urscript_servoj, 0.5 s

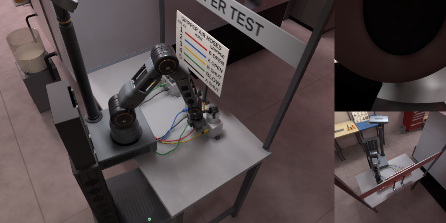R joints 10 32 129 19 10 -36, 432 -52 52, 18 3 -98, 14 -99 0, 16. Torso joints 583. Base. Camera -86 -848 1227, 26 61 -75, 92 -40 0
servoj([0.1678, 0.5614, 2.2432, 0.3326, 0.1738, -0.6361])
rq_move(213)
set_torso([0.583])
set_base([0.000, 0.000, 0.0000])

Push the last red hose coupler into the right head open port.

servoj([0.1719, 0.5578, 2.2507, 0.3715, 0.1692, -0.6779])
rq_move(169)
set_base([0.000, 0.000, -0.0002])
